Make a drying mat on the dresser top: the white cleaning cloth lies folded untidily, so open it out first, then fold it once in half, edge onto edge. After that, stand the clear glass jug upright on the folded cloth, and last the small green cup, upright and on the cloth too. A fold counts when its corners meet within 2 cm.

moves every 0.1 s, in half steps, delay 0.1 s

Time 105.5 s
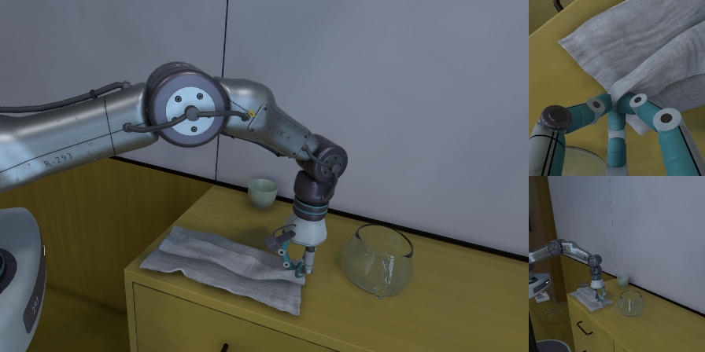C524 R530602362500600500477500597001t500490622i505503622m495503624e480524341

R494516480
R495512478
R494508480
R495504487
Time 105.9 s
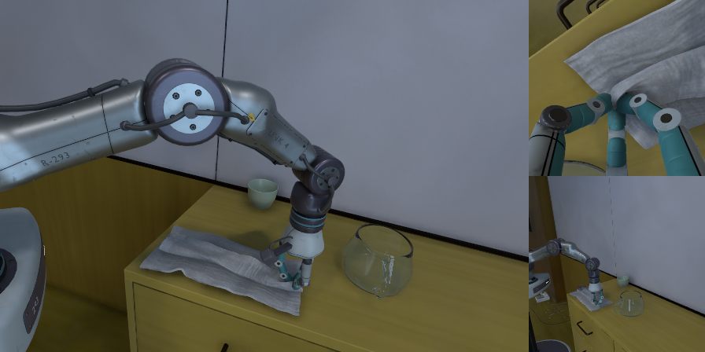C524 R528605358500600500477500597001t500490622i505503622m495503624e480522339

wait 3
Rt500528478i469482463m534480459
Rt500511491i485491485m517490482
Rt500488500i510506499m490506498
Rt500480501i521512501m479512500
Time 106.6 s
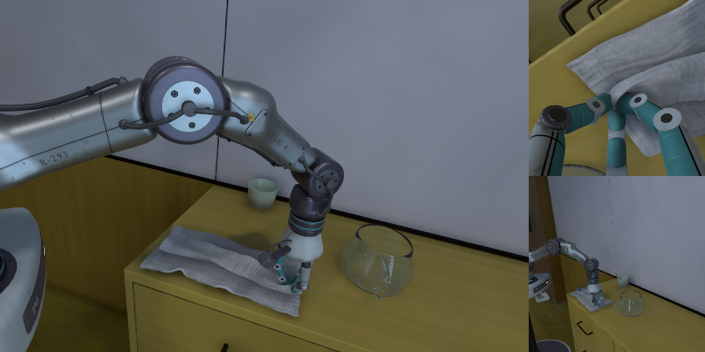C524 R528606357500600500477500597003t500489621i506503622m494503623e480522339

Rt500478503i524514502m476514501
Rt500485501i518510502m482511501
Rt500495500i507504500m492504500
Rt500501500i501500500m499501500
